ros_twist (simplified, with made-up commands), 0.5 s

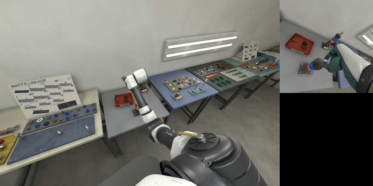R 559 -338 306, 0 1 -100, 87 -50 0, 0, tips 15 37 124, 17 55 125, 7 44 70, -10 40 62, -21 40 56. Base. Head -32 43. Camera 64 -48 806, 62 -39 -68, -53 -85 0

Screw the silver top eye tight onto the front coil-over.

twist: {linear: {x: -0.001, y: 0.001, z: 0.000}, angular: {x: 0.00, y: 0.01, z: -1.92}}
gripper: {position: 0.000}
thumb: {thumb_x: 0.000, thumb_y: 0.000, thumb_z: 0.000}
index: {index_x: 0.000, index_y: -0.003, index_z: 0.000}
middle: {middle_x: 0.000, middle_y: 0.000, middle_z: -0.008}
ring: {ring_x: 0.000, ring_y: 0.001, ring_z: -0.006}
little: {little_x: -0.001, little_y: 0.001, little_z: -0.005}
cmd_vel: {linear: {x: 0.000, y: 0.000}, angular: {z: 0.000}}
head: {pan: 0.00, tilt: 0.00}
